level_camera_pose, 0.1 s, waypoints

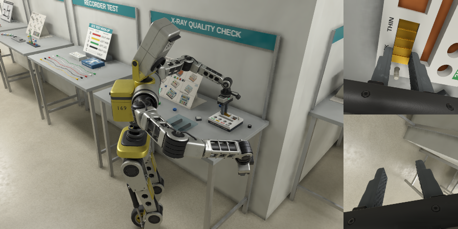R 323 859 1028, 18 85 49, 1 -50 86, 45. L 352 934 1688, 1 100 0, -70 0 -71, 26. Base. Camera 984, 0 49 87, 100 0 0
R581715507518585549501450586045 L588734672501600500430500429026 B500500500

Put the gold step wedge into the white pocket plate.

R581715507517585549501450587045 L588733672501600499430500429038
